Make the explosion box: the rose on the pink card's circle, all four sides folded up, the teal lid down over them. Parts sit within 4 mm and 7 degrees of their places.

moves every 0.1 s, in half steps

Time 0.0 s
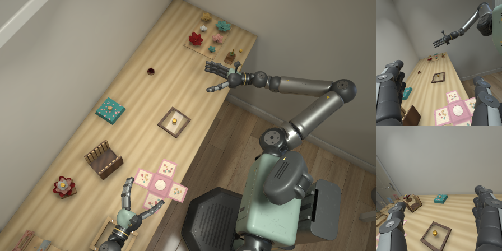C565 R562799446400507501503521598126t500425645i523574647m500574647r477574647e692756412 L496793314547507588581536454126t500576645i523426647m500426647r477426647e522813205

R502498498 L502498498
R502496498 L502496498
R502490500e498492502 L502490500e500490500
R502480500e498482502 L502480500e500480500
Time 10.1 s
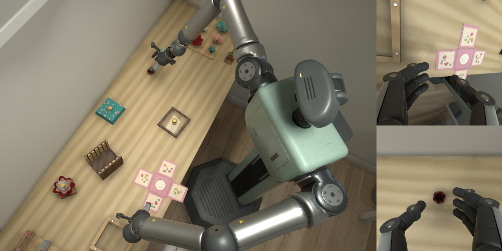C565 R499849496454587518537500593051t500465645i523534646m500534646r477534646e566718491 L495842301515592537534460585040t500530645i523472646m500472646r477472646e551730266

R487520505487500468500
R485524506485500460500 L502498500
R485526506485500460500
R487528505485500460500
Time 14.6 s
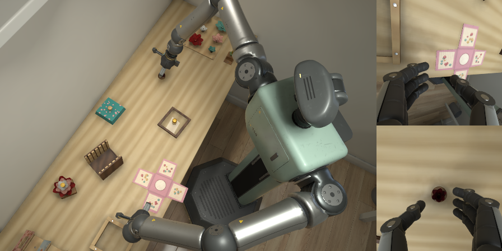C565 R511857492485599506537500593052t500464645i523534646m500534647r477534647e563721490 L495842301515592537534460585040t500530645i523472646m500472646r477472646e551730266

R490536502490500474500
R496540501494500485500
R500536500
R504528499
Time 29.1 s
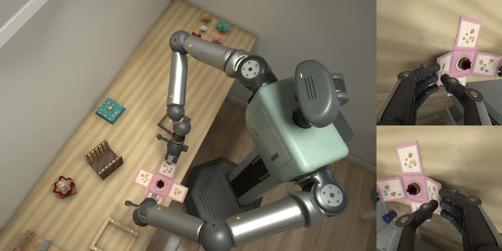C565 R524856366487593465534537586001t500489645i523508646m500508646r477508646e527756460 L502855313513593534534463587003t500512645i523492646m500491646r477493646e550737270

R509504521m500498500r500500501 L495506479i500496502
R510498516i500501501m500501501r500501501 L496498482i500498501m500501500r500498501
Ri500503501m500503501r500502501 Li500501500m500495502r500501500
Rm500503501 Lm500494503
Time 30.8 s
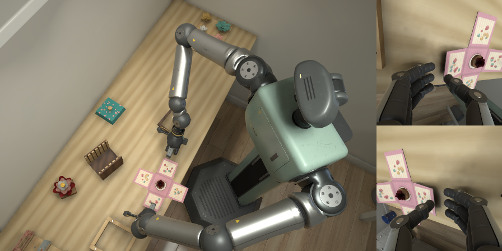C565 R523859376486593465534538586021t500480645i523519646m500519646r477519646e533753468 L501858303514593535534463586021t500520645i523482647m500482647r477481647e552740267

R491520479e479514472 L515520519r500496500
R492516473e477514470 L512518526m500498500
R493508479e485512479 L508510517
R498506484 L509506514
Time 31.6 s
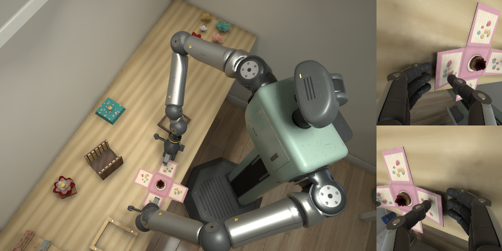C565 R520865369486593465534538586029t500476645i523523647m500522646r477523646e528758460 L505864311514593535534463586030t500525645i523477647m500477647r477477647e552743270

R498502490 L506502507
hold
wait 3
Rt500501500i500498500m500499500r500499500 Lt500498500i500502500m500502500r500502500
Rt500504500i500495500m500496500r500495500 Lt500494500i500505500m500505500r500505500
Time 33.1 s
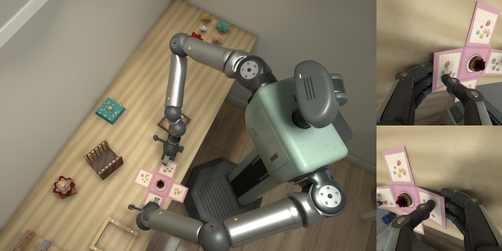C565 R519865367487593465534538586011t500484645i523511647m500513646r477512647e527759459 L505864312514593535534463586007t500513646i523488647m500488647r477488647e552743270

Rt500504500i500495500m500495500r500495500 Lt500497498i500501499m500501499r500501499
Rt500499500i500495500m500495500r500499500 Lt500494497i500502498m500502498r500502498
Ri500495500m500495500 Lt500490496i500503498m500503498r500503498
Rt500502499i500499499m500500499r500498499 Lt500490496m500504498r500504498
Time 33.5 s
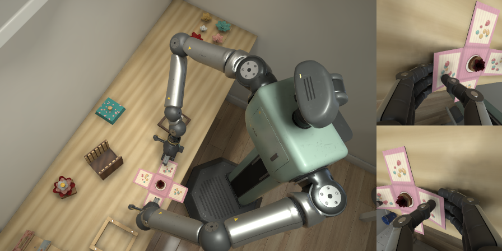C565 R519865367486593465534538586007t500484645i523506647m500509647r477510647e527759459 L505864312514593535534462586005t500512645i523489646m500489646r477489646e552744270

Rt500507498i500499499m500500499r500496499 Li500504499
Rt500511496i500498498m500499498r500495498
R503496497m500498499 Lt500492497
R502492498m500497499r500495498 L504492501
R501486494i500497498 L505486505
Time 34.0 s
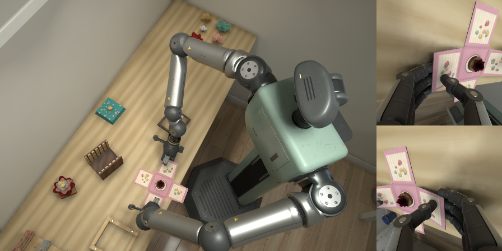C565 R519864367486592464534538586004t500487644i523507646m500509646r477508646e527759459 L505864312514593535534462586004t500511645i523490646m500489646r477489646e551743270

R498482490t500507498m500497499 L506482507
R497478486t500506498i500497499 L509482510
R496478482 L509480514
R495476479 L510476518i500504498m500504499r500504499
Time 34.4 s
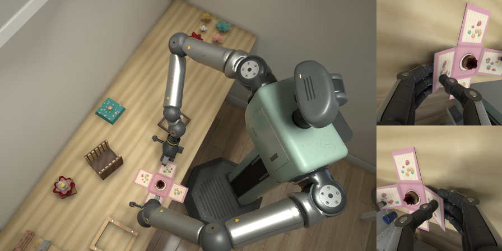C565 R518860365486593465534538586001t500490643i523506646m500508646r477507646e526758458 L506860314514593535534463586001t500508644i523490646m500490646r477490646e551740269

R494476473i500496499m500497499r500495498 L512476524r500505499
R490476467 L515476531t500496498m500504499
R487478460 L517478539
R485484454 L520484545
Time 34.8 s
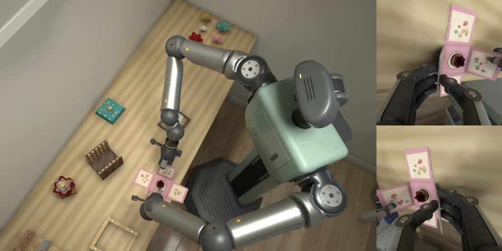C565 R516856358486593465534538586000t500490643i523505646m500507645r477506646e522758454 L509855321514593535534463586000t500508644i523492645m500492645r477491646e551736269

R485492452 L521492547
R485500452 L520500545t500495498i500502500r500503499
R486508456m500499500 L517508539
R490512465 L516512533
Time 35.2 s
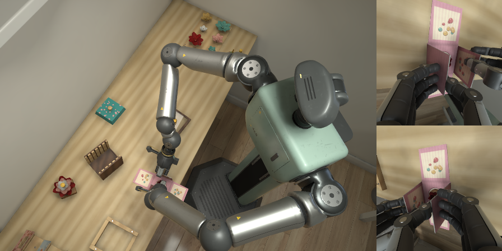C565 R512855349486593465534538586002t500486645i523506646m500506645r477505645e518760445 L512854330514593534534463587002t500511645i523492645m500492645r477491646e550735271

R495512479t500509497m500501501r500499500 L512510524t500491496i500501500m500501500r500502499
Rm500499500r500497500
hold
hold
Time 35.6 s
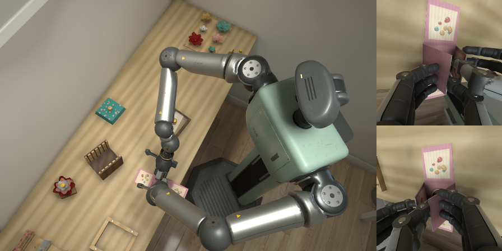C565 R511855347487593466534536587007t500481647i523506646m500506645r477506645e517760442 L513855332513594533534465587007t500515646i523491645m500491645r477490645e549736273

R504504501i500496499 L502504502i500503500m500503500r500504500
R508500508t500509496i500501500m500503500r500502501 L499500494t500492496i500500501m500500501r500501500
R512498516t500500498i500510501m500511501r500511502 L497498486t500500498i500494501m500494501r500495501
R513496522t500493499i500514501m500515501r500515501 L493496479t500507499i500490501m500490501r500491501
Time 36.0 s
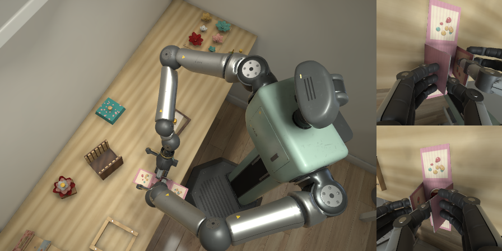C565 R512855349487593466534537586006t500485645i523508646m500509646r477508646e518760444 L512854330513593534534464587005t500513645i523490646m500490646r477490646e550735272

R514496526t500489500i500516501m500514501r500516501 L492494473t500509500i500490501m500490501r500490501
R514496526t500492500i500510500r500510500 L493494471
R514498526r500505500 L494498473t500504500m500497500r500497500
R514500526 L491502471i500499500
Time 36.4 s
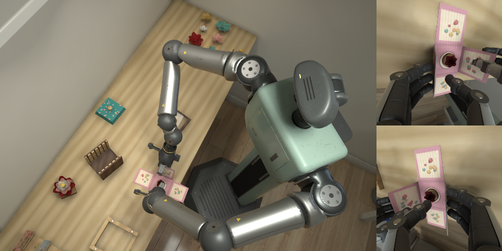C565 R514854354487593465534538586029t500476645i523522647m500523647r477523646e520758450 L510854325514593535534463586023t500521645i523481647m500480647r477480647e550735269

R512502526 L491504471506500499500
R512500524 L493504471511500495500
R511494522 L494506475515500494500
R511484520 L496508481517500494500
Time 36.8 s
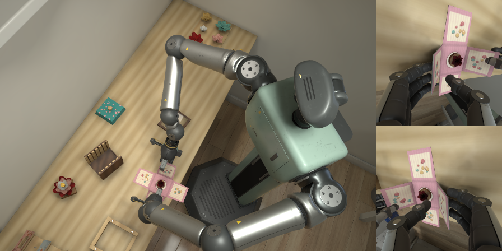C565 R516854360486593465534538586030t500475645i523523646m500523647r477523646e523757455 L508855319516590541533456583023t500521645i523480647m500480646r477480647e552738267

R511474522 L498508484517500494500
R512470524 L499504488515500494500
R510480516 L501502494509500496500
hold
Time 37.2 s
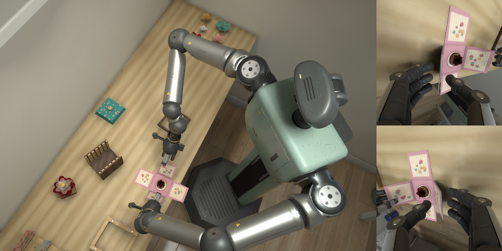C565 R518849364486593465534538586030t500475645i523523646m500523647r477523646e526753460 L507856317520584550531446578023t500521645i523480647m500480646r477480647e553743266

hold
hold
Lt500498500i500502500m500501500r500502500
Lt500495500i500505500m500504500r500505500
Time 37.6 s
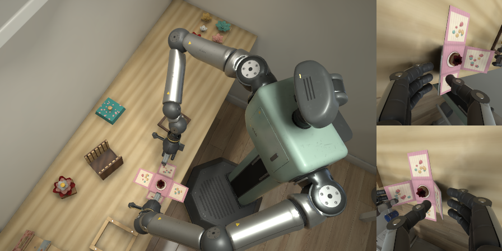C565 R518849364487593465534538586030t500475645i523523646m500523647r477523646e525753460 L507856317520584550531446578023t500521645i523481647m500480646r477481647e553743266

Li500505500
L504498499t500495500i500505500m500504500r500505500
Lt500495500i500505500m500505500r500505500
Lt500495500i500505500r500505500
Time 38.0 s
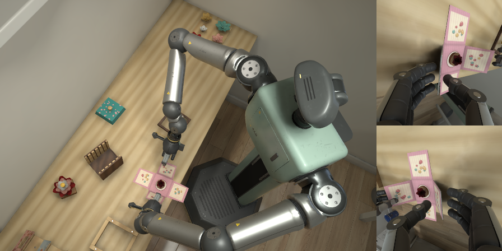C565 R518849364487593465534538586030t500475645i523523646m500523647r477523646e525753460 L507856317520584550531446578013t500516645i523486647m500485646r477486647e553743266

Lt500495500i500505500m500505500r500505500
Lt500495500i500506500m500505500r500505500
Lt500495500i500506500m500505500r500505500
Lt500495500i500505500m500505500r500505500
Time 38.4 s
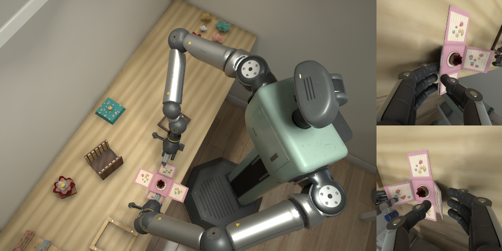C565 R518849364487593465534538586030t500475645i523523646m500523647r477523646e525753460 L507856317520584550531446578003t500511645i523492647m500490647r477492647e553743266

R504496501 L506498499500498500500t500497500i500501500m500505500r500504500
R507482511 L514500497504488499500t500498499i500502499m500500499r500501499
R511468522 L523502493506476499500t500495497i500504498m500501499r500503498
R515474521 L533502492504466499500t500492496i500506498m500502499r500504498
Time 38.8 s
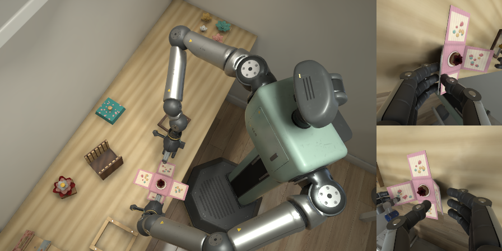C565 R519846367486593465534538586030t500475645i523523646m500523647r477523646e527751463 L509857317516583554523444579000t500510645i523493647m500492646r477493647e556744260

R517488519 L540500495502460500500t500491496i500506498m500503499r500505498
R519498518 L543500500502454502500
R519500520 L546498504500450502500
R519500522498500502500 L547496510500446500500
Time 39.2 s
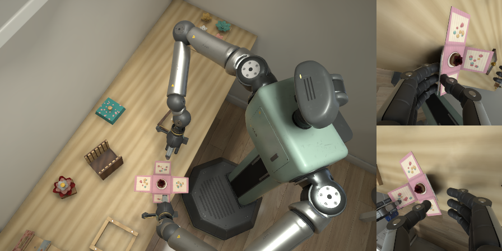C565 R522845371486593465534538586030t500475645i523523646m500523647r477523646e530749467 L517857317497582557496443582000t500509645i523494647m500493646r477493647e567746243

R520500524 L549498516500444500500
R520500524498500500500 L548500522500442500500
R519500520 L545498527500440502500
R517500519 L542498529500440502500
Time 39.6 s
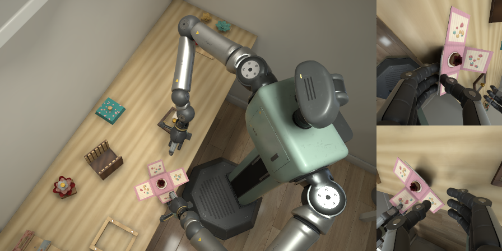C565 R526845376486592464534539586030t500475645i523523646m500523647r477523646e535747472 L526857321474582550462443573000t500509645i523494647m500493646r477493647e579752234

R514500515 L536500533500442500500
R508500508 L530500534500444500500
L526500535500446502500
R502498502 L522498534500452502500
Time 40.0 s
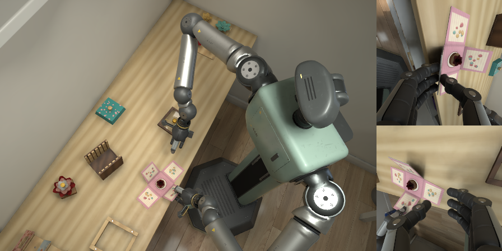C565 R528845378486592463534539586030t500475645i523523646m500523647r477523646e537746474 L533857328455582535435443551000t500509645i523494647m500493646r477493647e584762235

L518498533500458500500
L514500527498464500500
L509500523498472502500
L505498513500484502500
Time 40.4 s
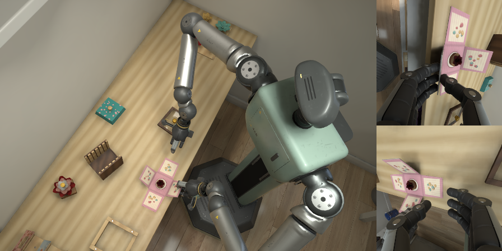C565 R528845378486592463534539586030t500475645i523523646m500523647r477523646e537746474 L535857334447582522424443532000t500509645i523494647m500493646r477493647e583771242

hold
L502498498500500500500
L503500497
hold
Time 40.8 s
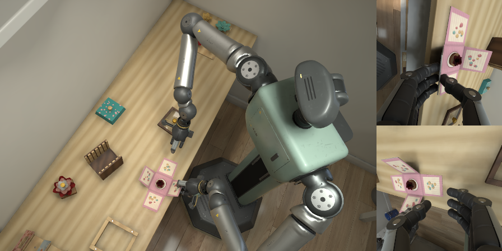C565 R528845378486592464534539586030t500475645i523523646m500523647r477523646e537746474 L535857335447582521423443530000t500509645i523494647m500493646r477493647e583772243

hold
hold
hold
R504498499
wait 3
R501504494 Lt500496498i500503498m500501499r500503499
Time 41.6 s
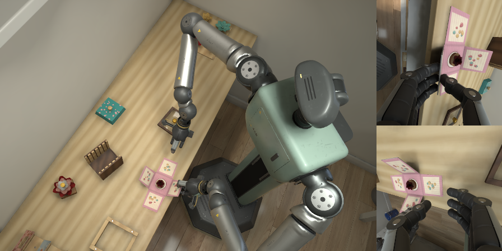C565 R528845378486592464534539586030t500475645i523523646m500523647r477523646e537746474 L535857335447582521423443530000t500509645i523494647m500493646r477493647e583772243

R499510488 Lt500501500i500501500m500501500r500501500
R498514484 Li500499500m500499500r500499500
R496514484502498500500 L503496497i500499500
R496512484e479508478 L505494497t500501500i500499500m500498500r500498500
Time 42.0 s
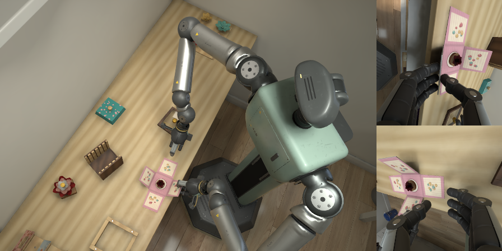C565 R527848375486592464533538586030t500475645i523523646m500523647r477523646e535748471 L535856335447582521424443530001t500511645i523493647m500492646r477492647e583772242

R497510486502500500500 L508490498i500498500m500498500r500498500
R500506492 L513484495t500505500i500495500m500495500r500495500
L519476494t500508499i500490499m500492500r500492499
L525470492t500511500i500488499m500489500r500489500
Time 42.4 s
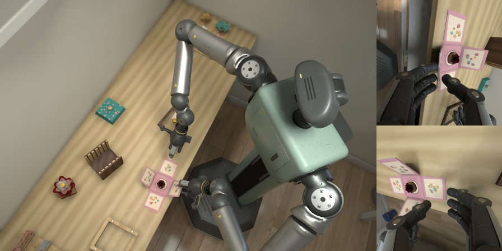C565 R526849374487593465534538586030t500475645i523523646m500523647r477523646e532749469 L538852334447582521424443530011t500515645i523487647m500486646r477487646e584771241

L524468490t500511500i500488499m500489500r500489500
R502498500 L521464491i500492500
L514462489498504498500i500496500
L501476459488526494500
